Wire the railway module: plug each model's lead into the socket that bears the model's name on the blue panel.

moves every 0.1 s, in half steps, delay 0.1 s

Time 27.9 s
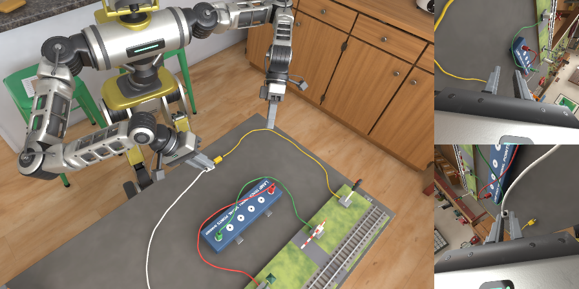C551 R501664363571571500430571507013e396652357 L546665402489572431488430429028e561627511

R540488479464486504500
R540490479466486506500
R541492477465486508500
R539494474465486508500
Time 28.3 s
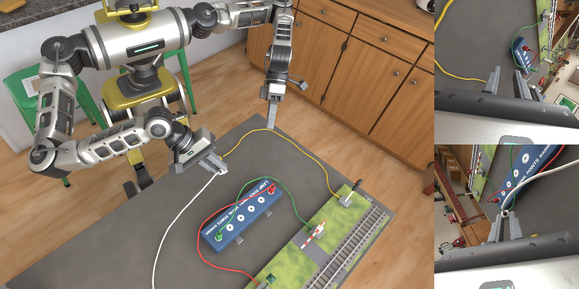C551 R510661359569571488428567482013e405647356 L546665402489572431488430429028e561627511

R538496473467486509500
R538498473468486512500
R538500472467486513500
R538502472467486513500
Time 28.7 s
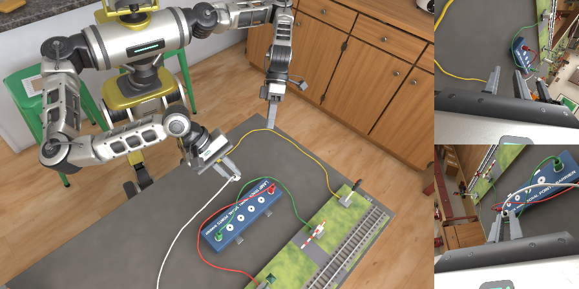C551 R518660354566572479427556461013e414641356 L546665402489572431488430429028e561627511

R536504471468486516500
R536506471468484516500
R535512470470484519500
R532518471471486519500
